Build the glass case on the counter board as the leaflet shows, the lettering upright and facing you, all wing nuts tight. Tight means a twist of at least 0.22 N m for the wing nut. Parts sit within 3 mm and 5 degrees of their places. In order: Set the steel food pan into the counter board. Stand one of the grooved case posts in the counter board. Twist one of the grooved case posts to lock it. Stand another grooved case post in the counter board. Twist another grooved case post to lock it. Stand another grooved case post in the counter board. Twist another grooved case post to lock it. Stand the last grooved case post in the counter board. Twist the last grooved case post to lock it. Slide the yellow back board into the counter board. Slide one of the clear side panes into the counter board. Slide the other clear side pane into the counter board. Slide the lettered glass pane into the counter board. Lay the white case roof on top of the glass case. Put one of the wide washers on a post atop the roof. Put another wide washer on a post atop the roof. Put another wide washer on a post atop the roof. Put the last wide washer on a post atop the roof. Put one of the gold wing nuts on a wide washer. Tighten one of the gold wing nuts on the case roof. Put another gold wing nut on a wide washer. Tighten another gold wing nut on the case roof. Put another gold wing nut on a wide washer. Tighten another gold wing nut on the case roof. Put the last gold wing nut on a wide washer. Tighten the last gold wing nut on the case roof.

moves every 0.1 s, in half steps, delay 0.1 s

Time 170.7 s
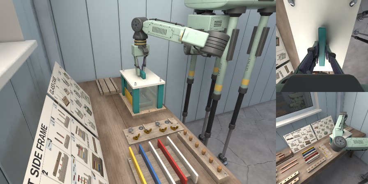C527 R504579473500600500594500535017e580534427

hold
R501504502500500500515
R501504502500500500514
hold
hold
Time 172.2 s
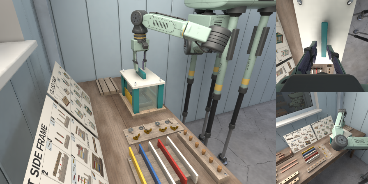C527 R504570468500600500594500535032e582529428

R481490395e519494501
R481496395e505508497
R479502396e498512497
R479510396e494514497
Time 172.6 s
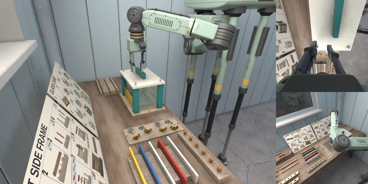C527 R500567450500600500594500535032e586527428

R480528405e493522495
R482548418e492526493
R485564430
R487570443
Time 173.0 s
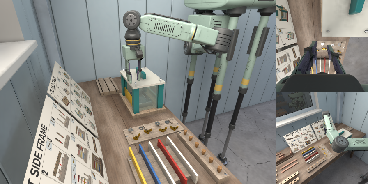C527 R496571429500600501594500535032e584531427

R490580450
R490588455e496542493
R491594457e494542494
R491598457e490548494
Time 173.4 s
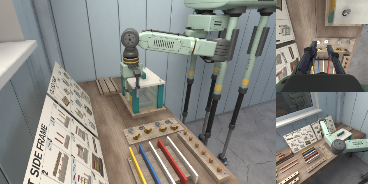C527 R494586417500600500594500535032e583540425

R489598458e491552496
R491596461e489548497
R495580475e495540496
R497558490e497526499
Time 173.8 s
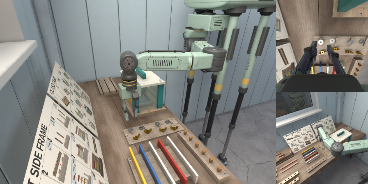C527 R492609407501600500594499535032e581550425

R499532498e500514500
Re500506500
hold
hold
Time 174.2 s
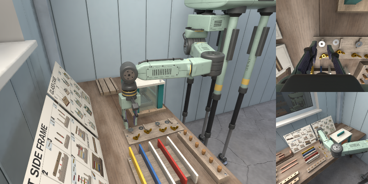C527 R492617405500600500594500535032e580554425

hold
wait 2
R498512501
R498524501
R500530500
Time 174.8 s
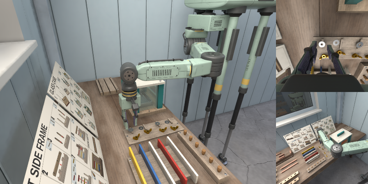C527 R492617405500600500594500535032e580554425

R500528500
R500522500
R500514500
hold
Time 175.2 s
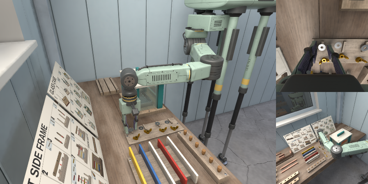C527 R492624406500600500594500535032e580558425

hold
R500500500500500500468
hold
hold
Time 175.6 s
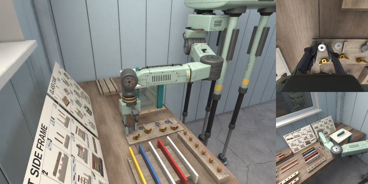C527 R492624405500600500594500535028e580558425

hold
hold
hold
hold
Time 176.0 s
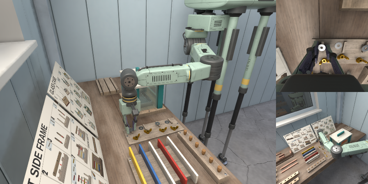C527 R492624405500600500594500535021e580558425

hold
R500476500
R499446503e502470499
R502412508e503452498
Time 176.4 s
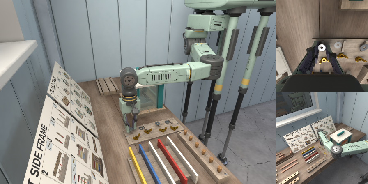C527 R492621406500600500594500535021e580557425

R504396514e507444500
R505386525e508442502
R505390536e505446504
R509402551e507452505
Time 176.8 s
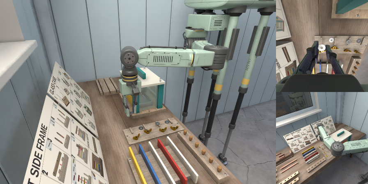C527 R493599410499600499594501535021e582547425

R511418563e510456506
R513432578e510460506
R514436591e510464506
R518444598e508468507
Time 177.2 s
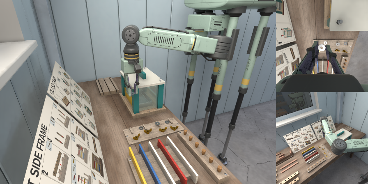C527 R495582424500600499594501535021e584537426

R517450597e504470507
R512478572
R504504539
R502516515
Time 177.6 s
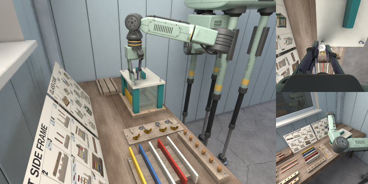C527 R498574441500600499594501535021e585531427

hold
hold
hold
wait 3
R500506500
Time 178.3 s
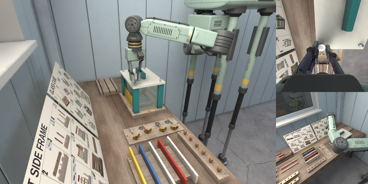C527 R498576442500600500594500535021e585532427

R500510500
R500512500
R500508500
R501508502
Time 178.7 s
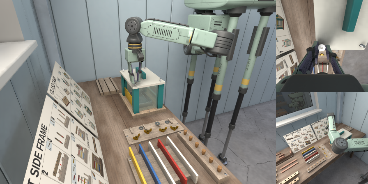C527 R498578442500600500594500535021e585533427

R500506500
R500504500
R500502500
hold
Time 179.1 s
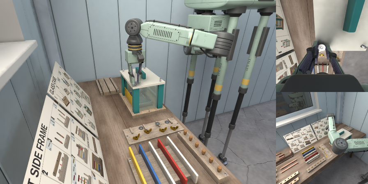C527 R498579442500600500594500535021e585534426

hold
hold
R500504500
R500508500
R500510500
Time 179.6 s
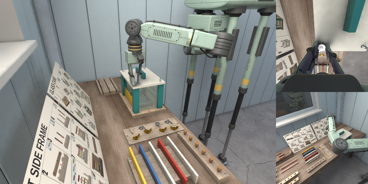C527 R498580442500600500594500535021e586534426

R500510500
hold
R500502500500500500514
R500500500500500500509
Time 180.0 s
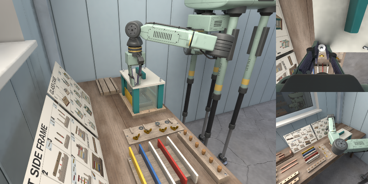C527 R498581442500600500594500535021e586535426

hold
hold
hold
hold
R502480499e502484503
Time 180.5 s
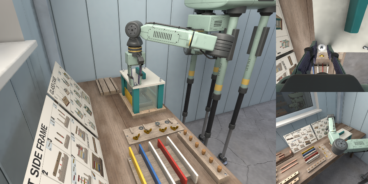C527 R498581442500600500594500535030e586535426

R509464492
R535474465
R561502441
R578522427e585520499
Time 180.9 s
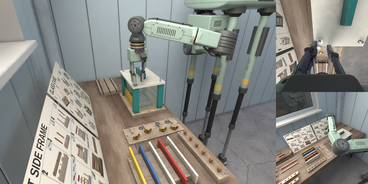C527 R503577437500600500594500535030e589533427

R576530428e583522503
R568544435e572528504
R557558446e558540503
R540576461e543546503
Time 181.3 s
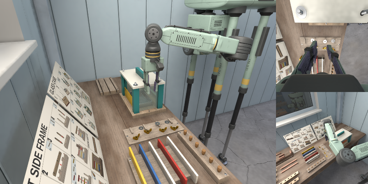C527 R518584423500600500594500535030e606538427

R530594471e532546502
R521606481e524552502
R514606487e517554502
R508590493
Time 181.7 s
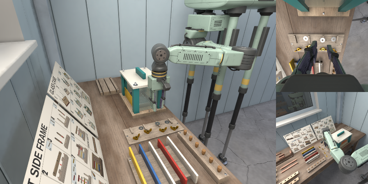C527 R524604418500600500594500535030e613549428

R503568498
R502536499
hold
hold
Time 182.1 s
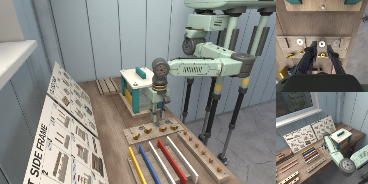C527 R525616417500600500594500535030e614556428

hold
R500500500
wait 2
R500512500
R500524500
R500532500
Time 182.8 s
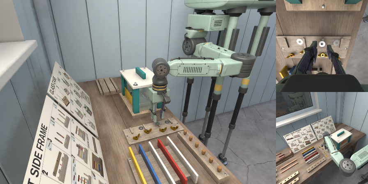C527 R525617417500600500594500535030e614557428

R500530500e503508501
R500522500
R500512500
R501506502
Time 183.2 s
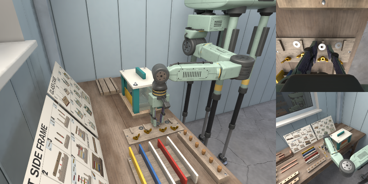C527 R525623417500600500594500535030e614559428

hold
R500500500
R500500500500500500470
hold
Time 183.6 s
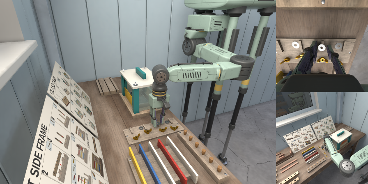C527 R525624417500600500594500535030e615560428

R500500500
hold
hold
hold
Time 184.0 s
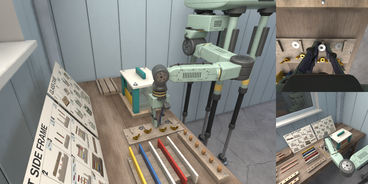C527 R525624417500600500594500535022e615560428

hold
hold
R500480500
R500454500
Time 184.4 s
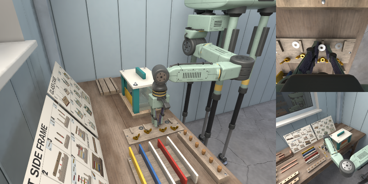C527 R525624417500600500594500535021e615560428

R500424500
R500404500e500450496
R500394504e500442500
R503394512e494442501
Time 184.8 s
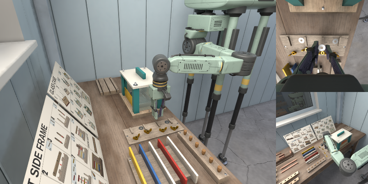C527 R525610417500600500594500535021e615553428

R506410531e498454504
R508418549e503458505
R511434563e506466506
R511444570e507462508
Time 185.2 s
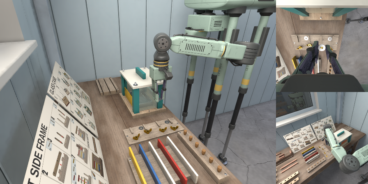C527 R526589423500600499594501535021e615542429

R512452581e512436516
R516454590e513436518
R517456597e509450516
R515462593e502466511
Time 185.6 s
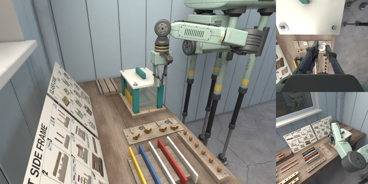C527 R528578440500600499594501535021e617531432

R511488563e500484504
R506512531
R502516511
hold
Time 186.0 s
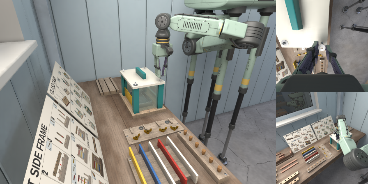C527 R531575454500600499594500535021e618527433

hold
hold
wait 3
R500506500
R500510500
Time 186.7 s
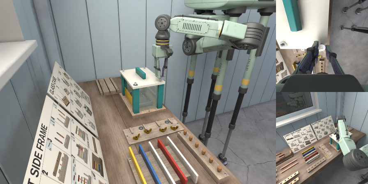C527 R531576454500600500594500535021e618527433

R500512500
R500510500
R500508500
R500506500
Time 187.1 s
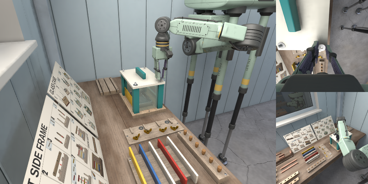C527 R531578454500600500594500535021e618528432

hold
hold
hold
R502506499
R500510500
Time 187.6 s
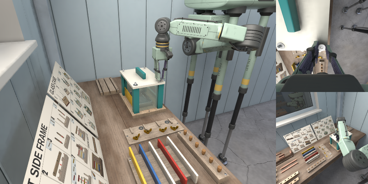C527 R531579454500600500594500535021e618529432

R499512498
R499510498
hold
R502502499500500500514
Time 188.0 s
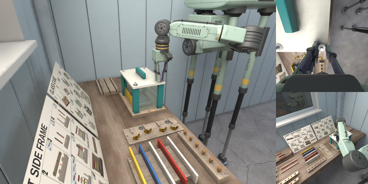C527 R531581454500600500594500535021e618530432

R502500499500500500509
R500500500
hold
hold
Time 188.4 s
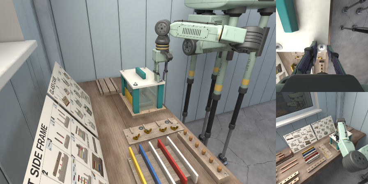C527 R531581454500600500594500535030e618530432

hold
R499482498
R496464493500506500511e496480505
R477466469499528498500e476490495
R458480439500554496500e453510483
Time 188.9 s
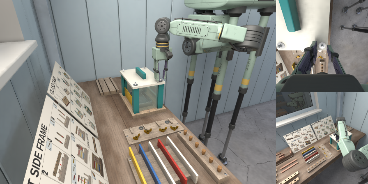C527 R531579454500600500594500534030e617529432

R444494419500570493500e441518479
R442502416499574494500e440494489
R445514418497574495500e447494492
R449526424497574495500e449514488
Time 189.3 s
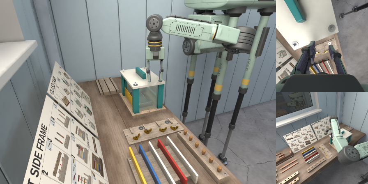C527 R520575439504600500599496489041e606530429

R456546436498568497500e457534486
R463558445496560498500e468536489
R471570454495556499500e473540490
R474580460495554499500e481546490
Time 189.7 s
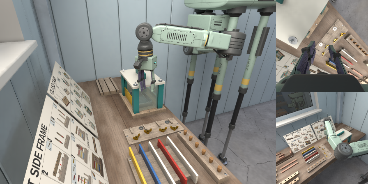C527 R511583424506600496582493444041e597535426

R475592466495552499500e486548492
R477600469495552499500e487548494
R478602471496550498500e488546495
R482598473497546499500
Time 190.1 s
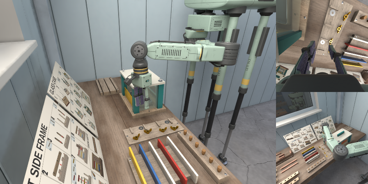C527 R506601417506599491555490417041e593544425

R487582482497532499500
R494558494498514501500
R500530500
R500512500
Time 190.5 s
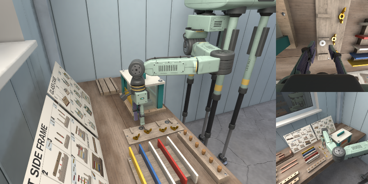C527 R503618413505599489535488407041e590552424

hold
hold
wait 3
R503512501
R503522501
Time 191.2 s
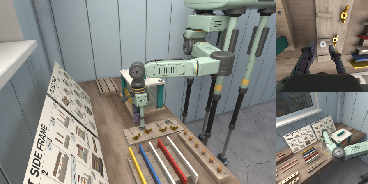C527 R503620413504599489535488407041e591553424

R501530502
R500528500
R500522500
R500512500
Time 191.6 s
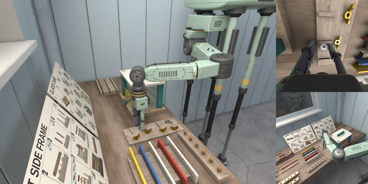C527 R503625413504599489535488407041e591556424

R499506505e500496500
R498504508500502500491
R497504511
R497502511500500500484
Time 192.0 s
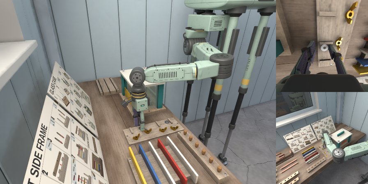C527 R503626413504599488535487407041e591556424

R498506508
R497508506
hold
R499508505503500501495
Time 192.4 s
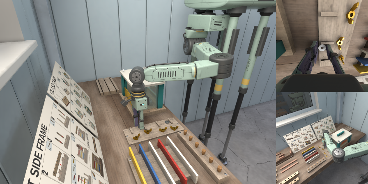C527 R503626414505599487535486407026e590556424

hold
hold
hold
hold
